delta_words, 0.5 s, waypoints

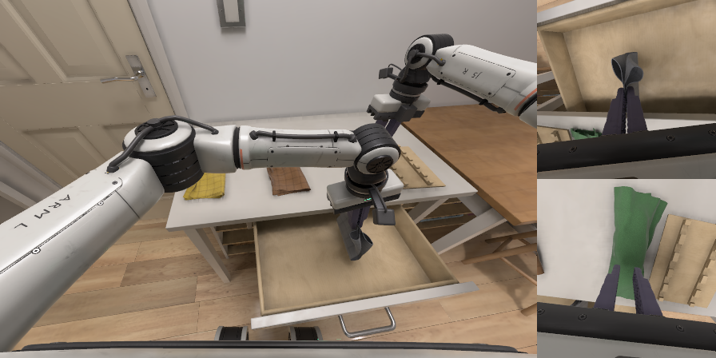R 333 362 452, -2 100 0, 99 2 12, 24. L 227 424 228, 27 96 3, -96 27 -13, 4. Base. Head 0 48. Camera 1260, 0 74 67, 100 0 0

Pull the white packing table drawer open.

R left 1 down 8 away 7 cw 1 L right 8 down 23 away 1 tipright 1 close 3 B500500500
